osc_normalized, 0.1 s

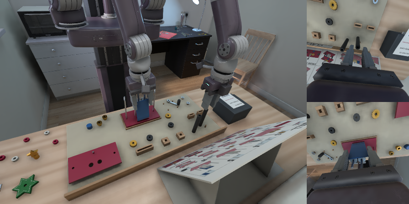R 428 -18 127, 0 7 -100, -1 -100 -7, 55. L 545 216 136, 0 0 -100, 2 100 0, 27. Base. Camera 815 -184 497, -67 37 -65, 44 90 5

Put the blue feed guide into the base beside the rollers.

[-0.002, 0.002, -0.012, 0.000, 0.000, 0.000, 0.05, -0.004, 0.000, -0.028, 0.000, 0.000, 0.000, 0.43, 0.000, 0.000, 0.000]
